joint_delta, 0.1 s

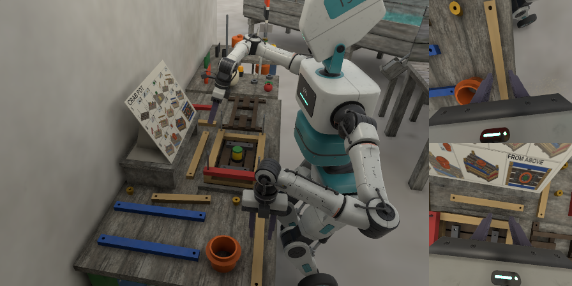R joints 105 39 -96 106 -93 87 81, 499 -167 172, 25 -6 -97, -23 -97 0, 49. L joints 20 72 -12 113 78 -105 -76, 371 420 85, 0 0 -100, -98 22 0, 46. Torso joints 314. Base. Camera 548 1055 900, -4 -81 -58, -100 5 -1

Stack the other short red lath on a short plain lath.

R494585498494489495410500 L501500499500499499501500 B500500500
